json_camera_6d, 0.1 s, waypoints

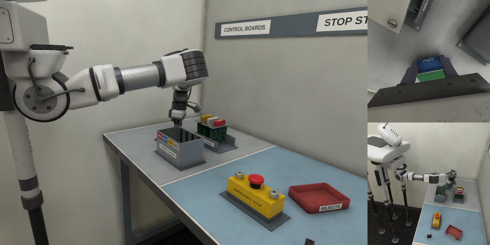R -29 52 1072, -8 95 31, -18 29 -94, 55. Base. Camera 399, 3 -95 -30
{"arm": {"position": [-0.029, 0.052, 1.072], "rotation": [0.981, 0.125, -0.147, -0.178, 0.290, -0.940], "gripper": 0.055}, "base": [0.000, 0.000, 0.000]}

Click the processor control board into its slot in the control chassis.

{"arm": {"position": [-0.033, 0.038, 1.069], "rotation": [0.981, 0.125, -0.147, -0.178, 0.290, -0.941], "gripper": 0.045}, "base": [0.000, 0.000, 0.000]}
